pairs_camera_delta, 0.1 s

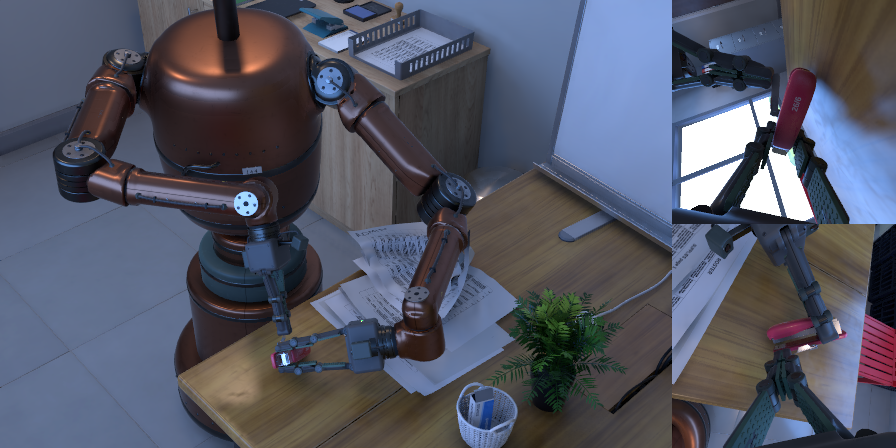R -106 205 1801, 19 97 13, -27 18 -95, 0. L -92 258 1733, -98 16 9, 16 99 4, 28. Camera 1296, -2 -80 -59

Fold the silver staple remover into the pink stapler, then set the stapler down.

R: position x=+1 y=+20 z=+4 rotation rx=-2.8 ry=+0.7 rz=+1.4 | L: position x=-2 y=-1 z=+1 rotation rx=+0.8 ry=-0.4 rz=+0.5 grip=-28
